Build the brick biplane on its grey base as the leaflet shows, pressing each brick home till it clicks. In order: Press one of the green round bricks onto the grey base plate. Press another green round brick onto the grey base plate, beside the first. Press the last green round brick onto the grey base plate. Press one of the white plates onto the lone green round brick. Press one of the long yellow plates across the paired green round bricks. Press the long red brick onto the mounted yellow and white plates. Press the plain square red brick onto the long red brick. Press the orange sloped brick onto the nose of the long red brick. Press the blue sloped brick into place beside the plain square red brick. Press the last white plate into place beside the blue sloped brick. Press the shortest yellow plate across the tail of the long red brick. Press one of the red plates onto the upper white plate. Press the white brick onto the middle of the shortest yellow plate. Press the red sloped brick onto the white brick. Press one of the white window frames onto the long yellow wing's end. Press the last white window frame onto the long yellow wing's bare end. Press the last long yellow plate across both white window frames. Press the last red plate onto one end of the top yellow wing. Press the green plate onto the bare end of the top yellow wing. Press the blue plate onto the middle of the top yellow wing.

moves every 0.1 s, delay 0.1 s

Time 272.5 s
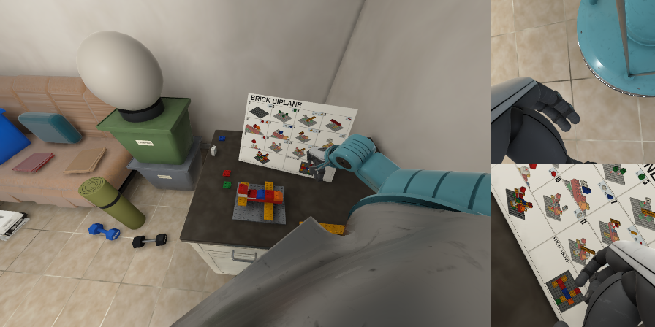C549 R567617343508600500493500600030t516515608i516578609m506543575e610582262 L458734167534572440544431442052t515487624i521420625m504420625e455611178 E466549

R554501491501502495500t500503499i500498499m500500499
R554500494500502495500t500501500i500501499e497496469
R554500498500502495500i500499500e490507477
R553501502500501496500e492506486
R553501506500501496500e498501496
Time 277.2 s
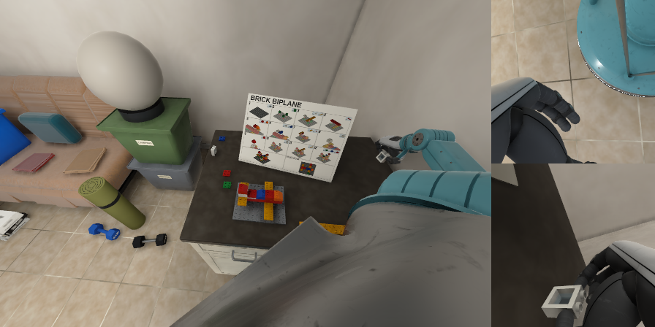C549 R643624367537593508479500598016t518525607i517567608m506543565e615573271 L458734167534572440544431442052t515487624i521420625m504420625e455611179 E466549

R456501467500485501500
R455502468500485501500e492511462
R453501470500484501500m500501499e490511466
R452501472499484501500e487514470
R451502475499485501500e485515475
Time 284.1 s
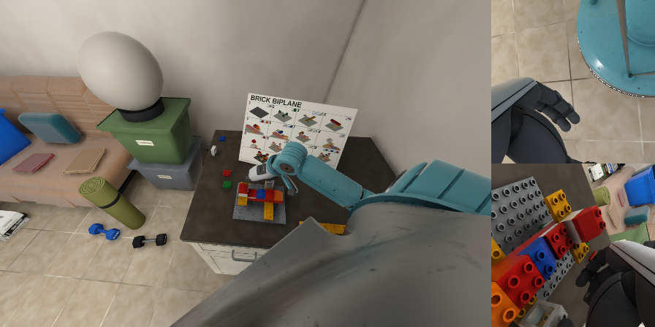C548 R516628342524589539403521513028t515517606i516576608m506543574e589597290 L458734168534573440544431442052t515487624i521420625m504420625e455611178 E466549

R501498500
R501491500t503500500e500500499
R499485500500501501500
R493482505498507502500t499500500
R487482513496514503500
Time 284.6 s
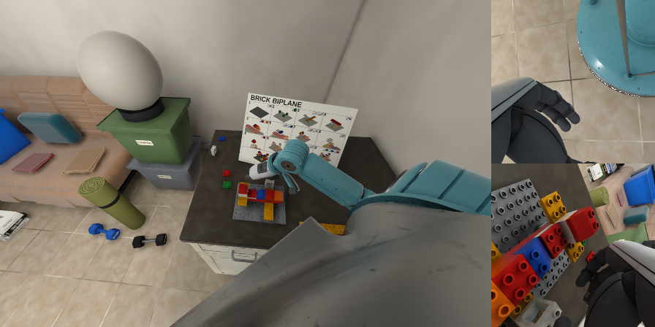C549 R516624342524589539403520514028t518517606i516576608m506543574e586597291 L458734167534572440544431442052t515487624i521420625m504420625e455611178 E466549

R482488519494517503500
R478495521494518504500
R477499522495519504500
R477500522496518505500
R478499523496518505500
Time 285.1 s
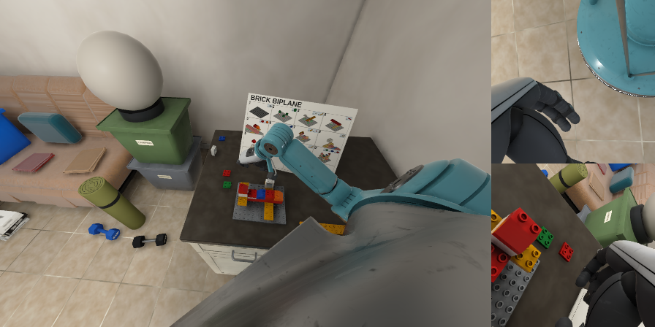C549 R506620352528594521411517543028t516517606i516576608m506543574e567601300 L458734167534572440544431442052t515487624i521420625m504420625e455611178 E466549

R478499523496518505500
R478500522496519506500
R478500522497519506500
R478500522498518506500
R478499522498518506500
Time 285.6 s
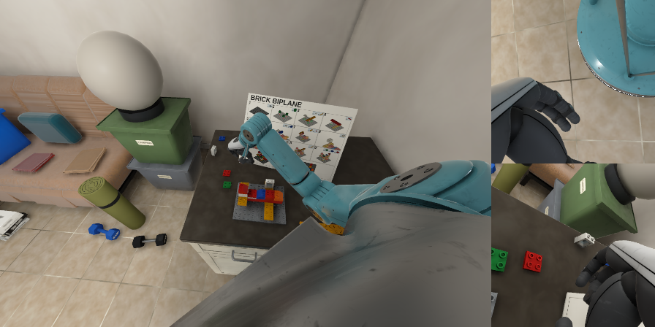C549 R494620363522597505429513569028t516517606i516576608m506543574e550601305 L458734167534572440544431442052t515487624i521420625m504420625e455611178 E466549

R479500521498518507500
R479500521499518507500
R479500521499518507500
R478499522499518506500e479488510
R478500522500518506500e484486513
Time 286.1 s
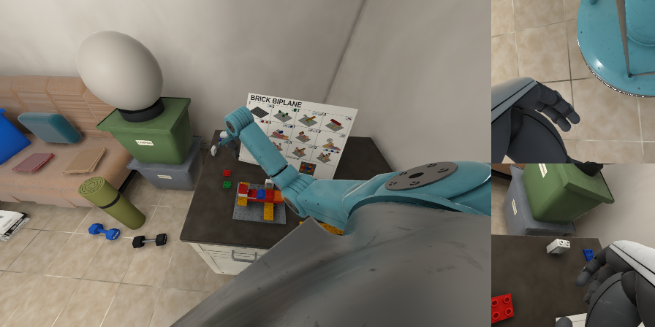C549 R482620374510599495454509588028t516517606i516576608m506543574e536597309 L458734167534572440544431442052t515487624i521420625m504420625e455611178 E466549

R479500521501519507500e487485514
R479500520501519507500e489484515
R479500520501518507500e488482516
R479502520501518507500e487482514
R479505520502518507500e485481511
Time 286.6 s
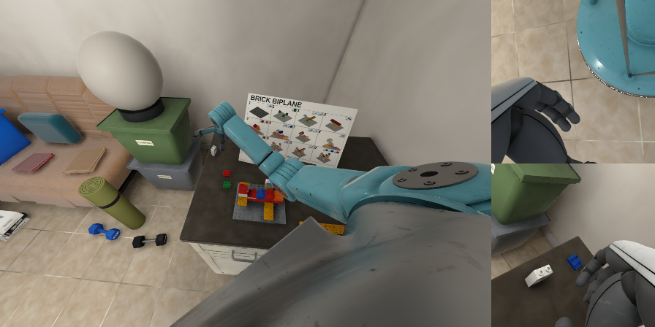C549 R470620385497600494486505599028t516517606i516576608m506543574e528587317 L458734167534572440544431442052t515487624i521420625m504420625e455611178 E466549

R481510519503519507500e481485505
R484516516503519507500e478489499
R488523510503517507500
R492525506503515506500
R497518503502510503500
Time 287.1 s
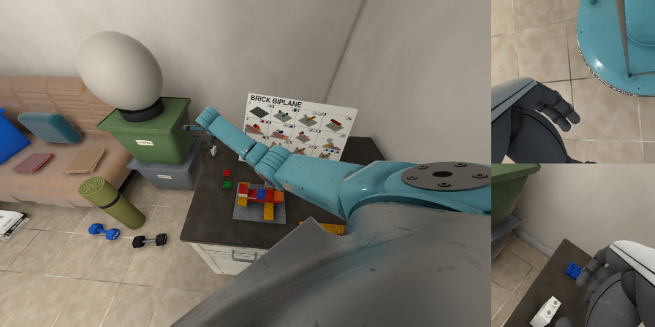C549 R461628393484599502518501598028t516517606i516576608m506543574e518582317 L458734167534572440544431442052t515487624i521420625m504420625e455611178 E466549

R499507501
hold
hold
R500511500
R500521500500499500500
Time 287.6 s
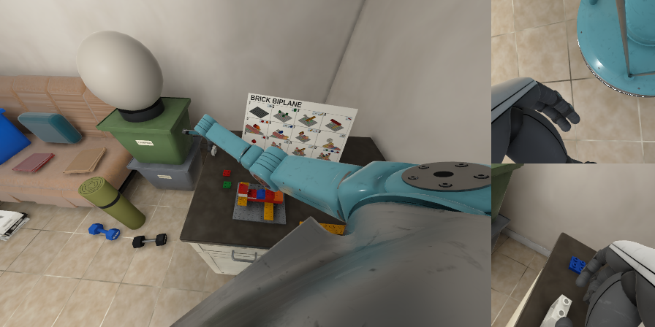C549 R461632394483598504524500597028t516517606i516576608m506543574e517582317 L457734167534572440544431442052t515487624i521420625m504420625e455611178 E466549

R500521499
R500514500
R501507500
R500502500
hold
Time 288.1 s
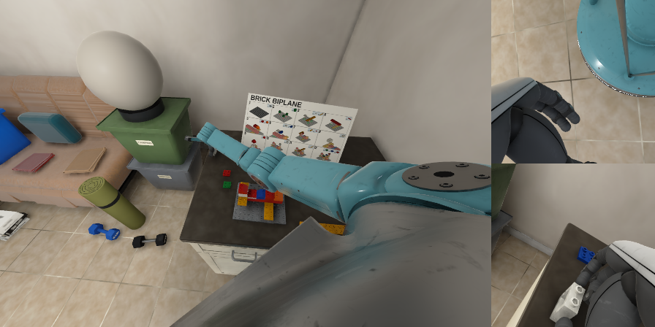C549 R461640393483598504523500597028t516517606i516576608m506543574e516581316 L458734167534572440544431442052t515487624i521420625m504420625e455611178 E466549

hold
Rt500503500i500497500
Rt501508500i501492500
Rt501512500i501488500
Ri501490500
Ri501495500
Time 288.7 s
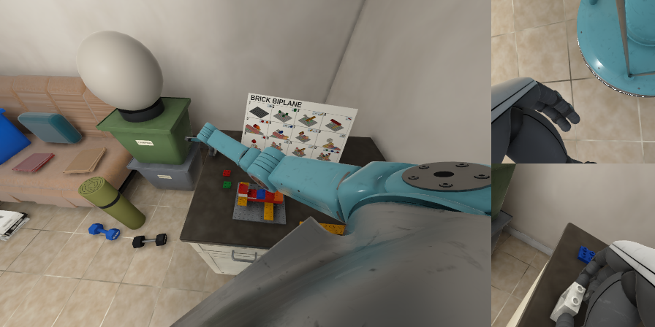C549 R461640393483598504523500597016t517525607i517568608m506543574e516581316 L458734167534572440544431442052t515487624i521420625m504420625e455611178 E466549

Rt500497499i501497498m500500499
Rt500502497i502493496m500500497
Rt500506496i502489494
R500499500500499500500t500508497i501491496m500500497
R500490500500497500500t500511497i501488496m500500497
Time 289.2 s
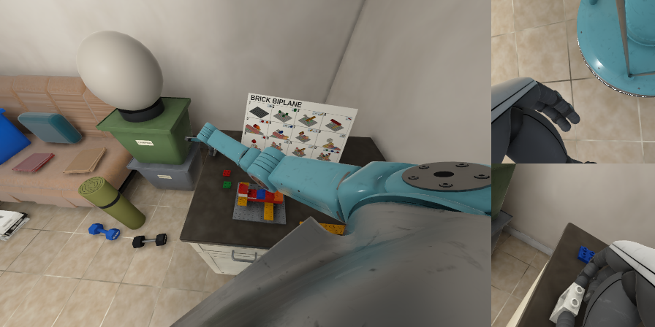C549 R461640393483598504523500597016t517524606i518567607m506544572e516581316 L458734167534572440544431442052t515487624i521420625m504420625e455611178 E466549

R501479499500494500500m500500497
R505469495500489500500m500500497
R509463488500484500500m500500497
R515463481500481500500
R519468474500480500500t501511495m500500497e541515500
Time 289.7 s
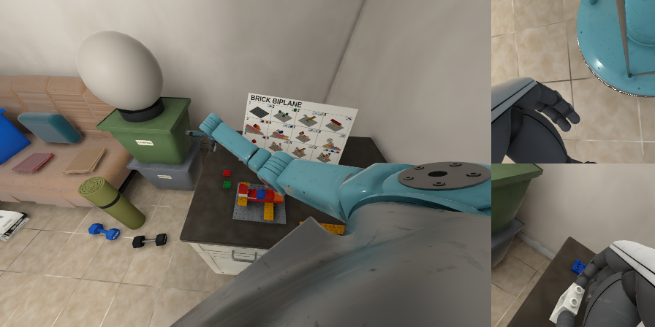C549 R463628391482598502508500600016t517525607i517566608m506544568e524586316 L458734167534572440544431442052t515487624i521420625m504420625e455611178 E466549

R523476469500481500500
R525483466499481500500m500500497
R527490463499480500500
R528495462499480500500
R528499462499480500500i502487494m500501499
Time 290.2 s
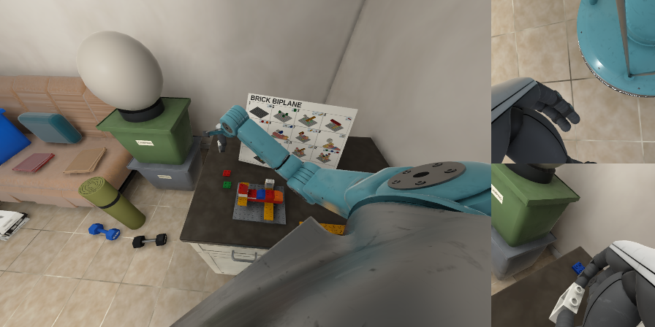C549 R476616373483598496469499595016t518525607i517567608m506544564e551595313 L457734167534572440544431442052t515487624i521420625m504420625e455611179 E466549

R528501462499480500500
R528501462499481500500
R528501462499481500500
R528501462499480500500
R528501462499480500500
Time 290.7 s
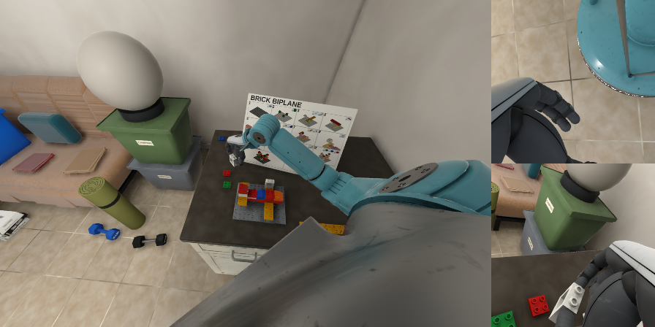C549 R489616354485598491441499581016t518525607i517567608m506545563e570596307 L458734167534572440544431442052t515487624i521420625m504420625e455611178 E466549

R528500463499481500500
R527500463499481500500
R527501462499481500500
R528501462499481500500
R528501463499480500500
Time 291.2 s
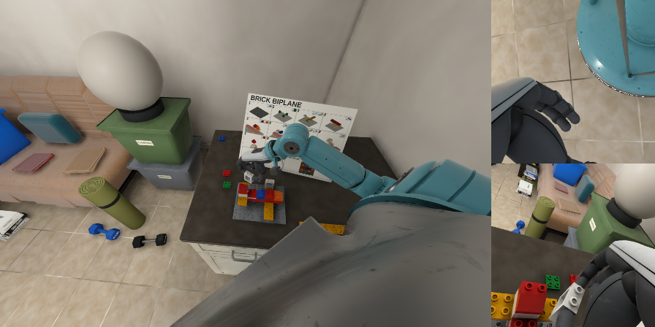C549 R504616334490598486416499555016t518525607i517567608m506545563e592589298 L458734167534572440544431442052t515487624i521420625m504420625e455611178 E466549

R527504463499480499500
R525513465499481499500
R521521470499481500500e517490479
R515528480500484500500
R508530489500487500500
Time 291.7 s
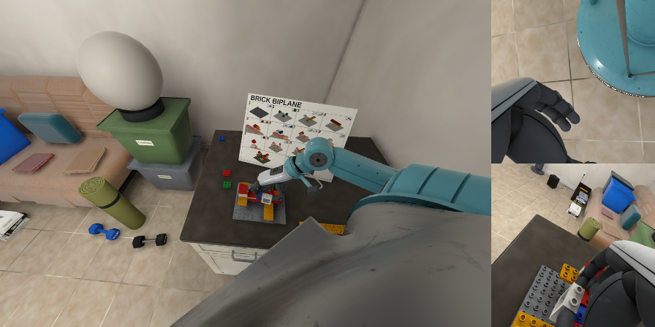C549 R519622314496598483402500519016t518525607i517567608m506545563e608579286 L457734167534572440544431442052t515487624i521420625m504420625e455611179 E466549

R503521495t499510496
R501508499500497500500
hold
hold
R499502500
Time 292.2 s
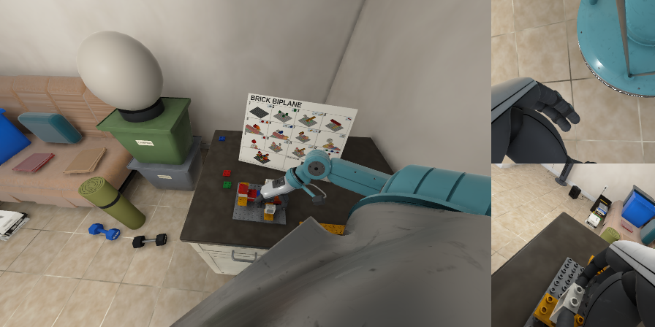C549 R520629312498598482400499510016t517525607i517567608m506545563e608579286 L457734167534572440544431442052t515487624i521420625m504420625e455611179 E466549

R498504500
R499505500
R500506500
hold
hold
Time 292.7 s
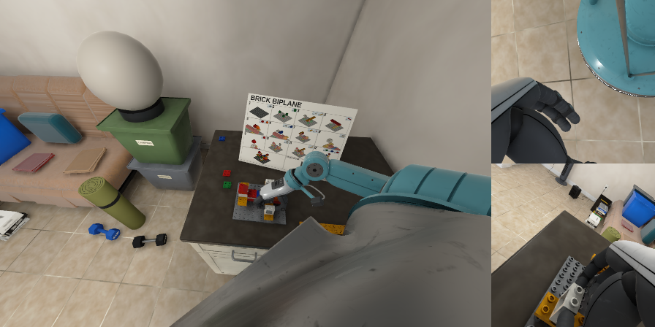C549 R520631312498598482400500510016t517525607i517567608m506545563e607580286 L457734167534572440544431442052t515487624i521420625m504420625e455611179 E466549

hold
R500503500
R500504500
hold
hold
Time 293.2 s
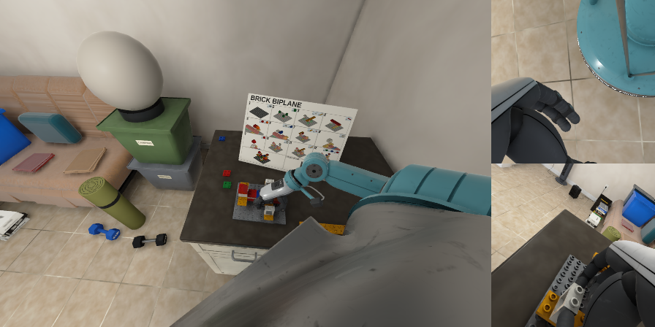C549 R520632312498598482400500510016t517525607i517567608m506545563e607580286 L457734167534572440544431442052t515487624i521420625m504420625e455611179 E466549

R500501500t500505498i501493497
R500500500t500501500i500499500
Rt500499500i500501500
R500498500t500498500i500502500
R500487500t500497500i500502500
R498478500500500499500t500496500i500503500
R492484500499500494500t498492500i499508499m500499504
R486496501498500489500t499495499m500498507
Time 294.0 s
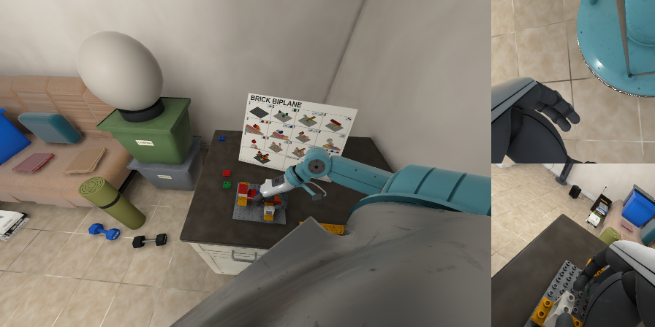C549 R519626312501598482401503510024t517520607i517572608m506544563e607579290 L457734167534572440544431442052t515487624i521420625m504420625e455611179 E466549

R483502501498500486500i499505499m500499509
R484503501499500487500
R490505500500500492500m500501505
R496507500
R500507499
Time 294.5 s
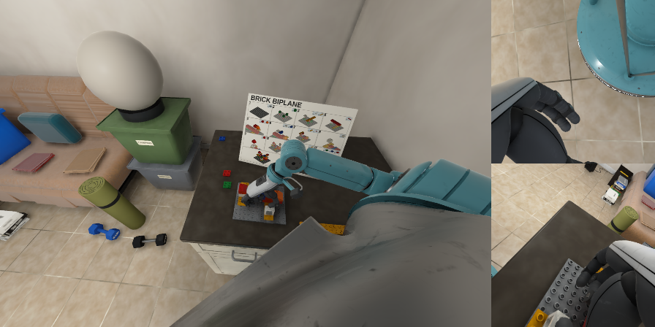C549 R513628312518596480403521510028t516517607i516577608m506544573e596584300 L458734167534572440544431442052t515487624i521420625m504420625e455611179 E466549

R501507500
R501507499t500501500
R501508499
R501509499
hold
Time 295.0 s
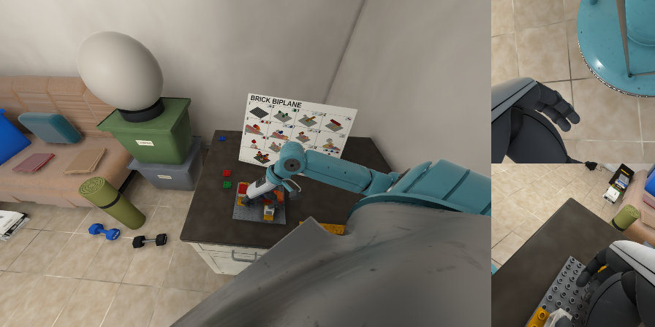C549 R513629313519596481403521510028t517517606i516577608m506544574e596585300 L457734168534572440544431442052t515487624i521420625m504420625e455611179 E466549

hold
R500503499
R500498500500500500500t498501500
R500491501
R501485500500499501500
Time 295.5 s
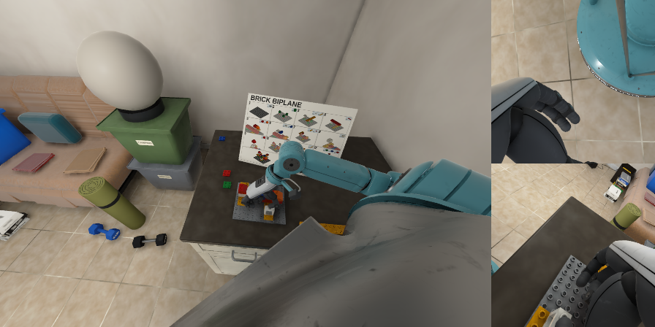C549 R514628312520596481403522510028t516518607i516577608m506544574e595585300 L458734167534572440544431442052t515487624i521420625m504420625e455611178 E466549

R507482498501493502500
R514483497501487502500t501499500
R521489495501483502500
R526495494502482503500e522475494
R528499493502482503500e523474491
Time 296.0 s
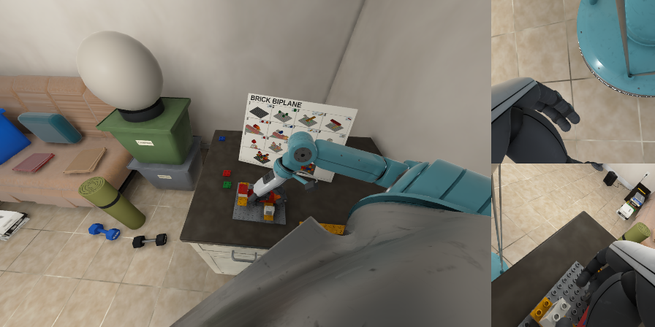C549 R520621311520597487402519491028t516517607i516577608m506544574e601577302 L458734167534572440544431442052t515487624i521420625m504420625e455611178 E466549

R528500493501482503500
R528500494501481502500
R528500494501481502500
R528500494501481503500
R529500494500482503500
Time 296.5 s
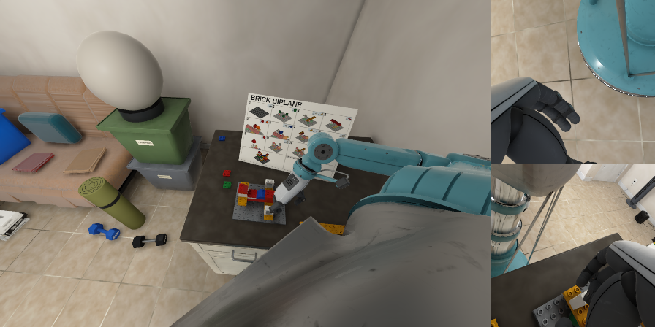C549 R536620308517599497411514456028t516517607i516577608m506544574e613564294 L458734167534572440544431442052t515487624i521420625m504420625e455611178 E466549

R529500494500482503500
R528501494500481502500
R528501494500481502500
R528500494500481503500
R528500494500481503500
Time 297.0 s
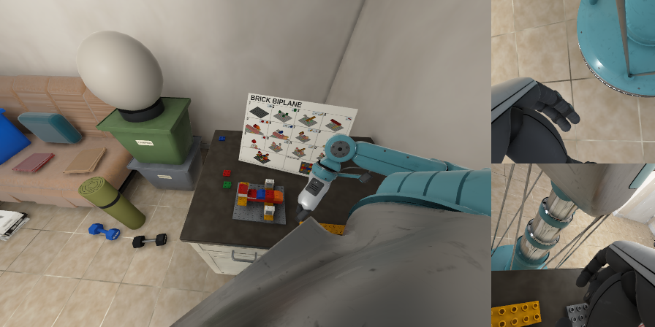C549 R550620305512599501428509432028t516517607i516577608m506544574e616564285 L458734167534572440544431442052t515487624i521420625m504420625e455611178 E466549

R528502494499481502500e503503484
R527505495499482502500e501507484
R527509495499482502500e501504486
R525512495499481502500
R523515496499481502500
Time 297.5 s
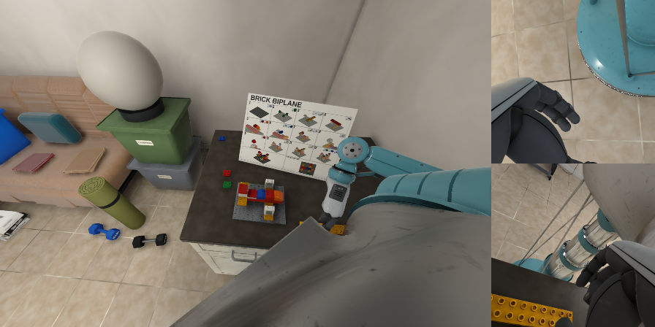C549 R565624302505600503457505410028t516517607i516577608m506544574e618565276 L457734167534572440544431442052t515487624i521420625m504420625e455611179 E466549

R520519496498481502500
R516523497498482503500
R511526498498483502500
R507525500499484502500
R503516500499490501500
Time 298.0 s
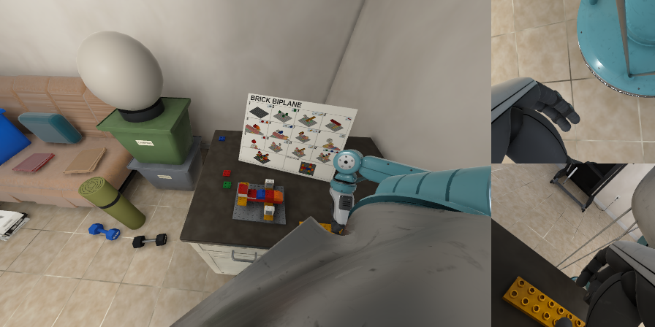C549 R573636301500600500488500401028t516517607i516577608m506544574e618564279 L457734167534572440544431442052t515487624i521420625m504420625e455611179 E466549

R501506500
hold
hold
R500511500501500500500
R500521500
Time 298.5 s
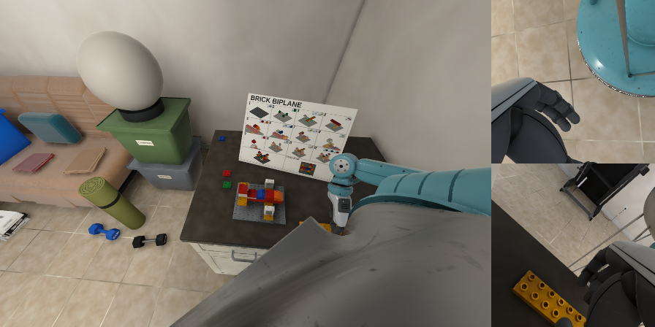C549 R573639301500600500491500400028t516517607i516577608m506544574e617565281 L458734167534572440544431442052t515487624i521420625m504420625e455611179 E466549

R500521500
R500515500
hold
R500502500
hold
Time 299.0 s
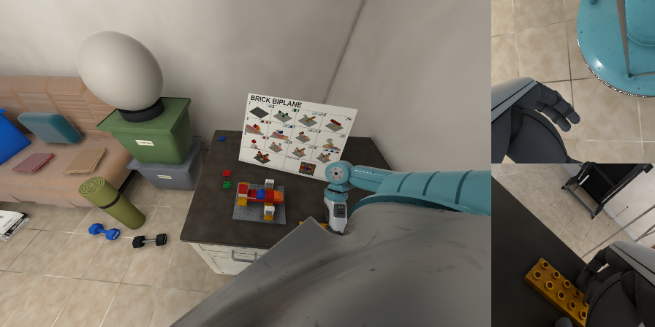C549 R573646301500600500491500400028t516517606i516576607m506544574e616567282 L458734167534572440544431442052t515487624i521420625m504420625e455611179 E466549

hold
Rt500506500i500495501
Rt501511500i501489501
Rt501511500i501489501
Rt501508500i500495500
Rt500499500
Rt500497499i501496499m500500499
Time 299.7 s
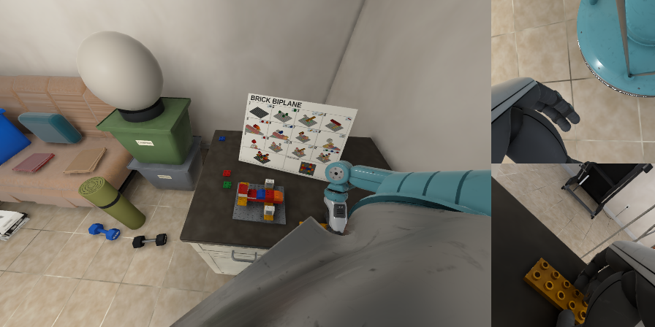C549 R573646301500600500491500400016t517526607i517568608m506544574e616567282 L458734167534572440544431442052t515487624i521420625m504420625e455611179 E466549

Rt500501498i502492497m500500497
R500501500t500505497i502491496
R500495500500502500500i501493497m500500497
R500486500500505500500t500510497i501489497m500500497
R498478500500510500500m500500497
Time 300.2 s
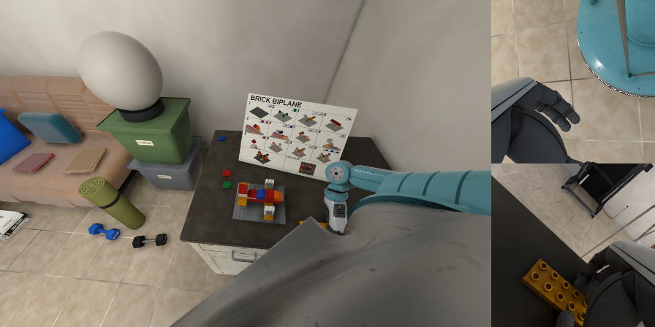C549 R573645301500600501490501400016t517524606i518567607m506544571e616567281 L458734167534572440544431442052t515487624i521420625m504420625e455611179 E466549

R495474501500515500500m500500497
R492473503500519500500i502489495m500500497
R488474505500520500500
R484476506500519500500m500500497
R481479507499519500500
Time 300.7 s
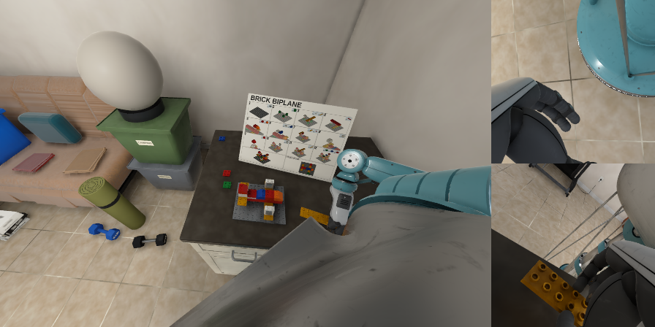C549 R569631302500600501460501408016t517524607i517566608m506544566e618566274 L457734167534572440544431442052t515487624i521420625m504420625e455611179 E466549

R479482508499519500500m500500497
R477485509500519501500
R476488509500519501500
R474490509500519500500m500501499
R473493510500519500500
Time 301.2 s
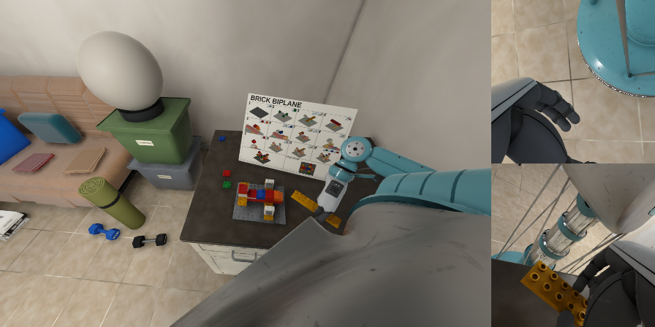C549 R557622307500600500431500427016t517525607i517566608m506544563e616569275 L457734167534572440544431442052t515487624i521420625m504420625e455611179 E466549

R473496511500519500500
R473498511500519501500
R473499510500519501500
R473500510500519500500e496506507
R473500511501519500500e495506508
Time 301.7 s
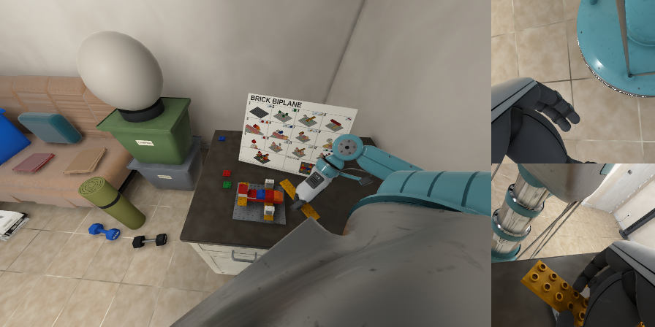C549 R543621312500600500411500455016t517525607i517566608m506545562e614573279 L457734167534572440544431442052t515487624i521420625m504420625e455611179 E466549

R473500511501519501500e493508508
R472500510500520501500
R472500510500520501500
R473500510500519501500
R476505509500518500500
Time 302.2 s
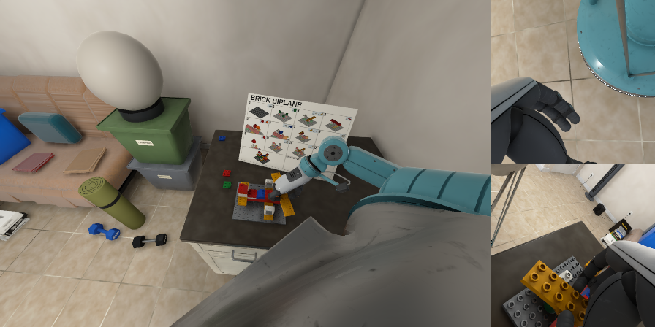C549 R528621318500600500401500489016t517525607i517566608m506545562e609578284 L458734167534572440544431442052t515487624i521420625m504420625e455611178 E466549

R481513507500517500500
R487514505500512501500
R494507502501506501500
hold
hold
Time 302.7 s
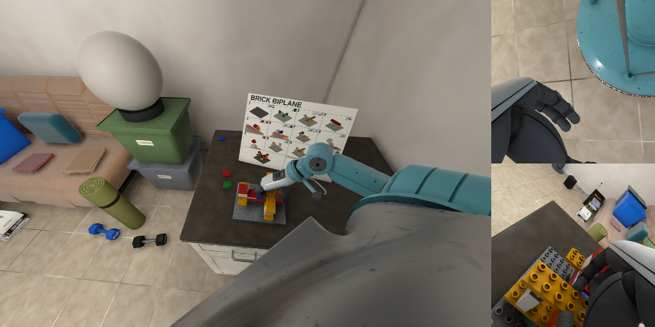C549 R521625320500600500401500510016t517525607i517566608m506545562e606583283 L458734167534572440544431442052t515487624i521420625m504420625e455611178 E466549

R500501500496499500500
R499502500494499500500
R500506501495499500500
R500509500
R500507500
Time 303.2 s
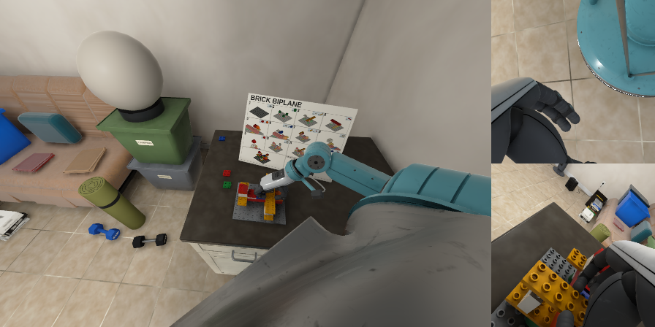C549 R521627320500600494400500509016t517525607i517566608m506545562e605584285 L458734167534572440544431442052t515487624i521420625m504420625e455611178 E466549

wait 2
R501502500t500507498i501492497
R501501500t500502499i500497499
Rt500499500i500501500
R501500500t500498500
R500494500t500497500i500502500
R501489500500500501500t500497500i500502500
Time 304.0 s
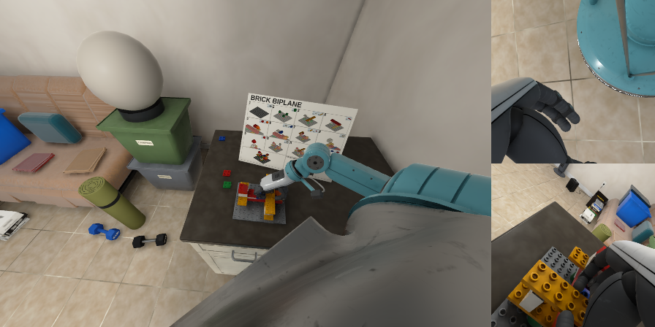C549 R521627320500600494400500509018t517523607i517568608m506545562e605583285 L458734167534572440544431442052t515487624i521420625m504420625e455611178 E466549

R508493504501499507500t499495500i499507500m500500502
R515500508501499513500t499495500i499508500m500499506
R519504511501500516500m500498507
R519504512501501515500t500499499m500499508
R512506508501501509500m500500506
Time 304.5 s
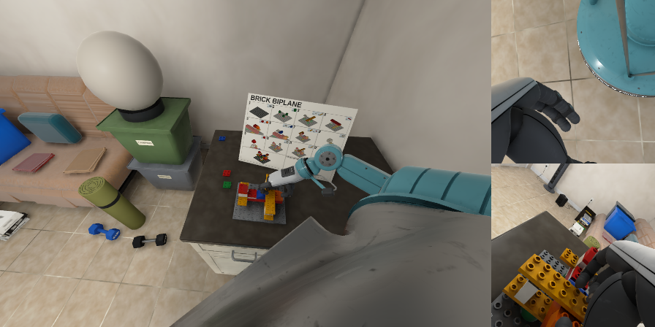C549 R525625323484599495402485508027t516517607i516576608m506544567e608582278 L457734167534572440544431442052t515487624i521420625m504420625e455611178 E466549

R504508503501500503500
R500508500m500500502
R499506500m500500501
R499508500m500500501
R500510500
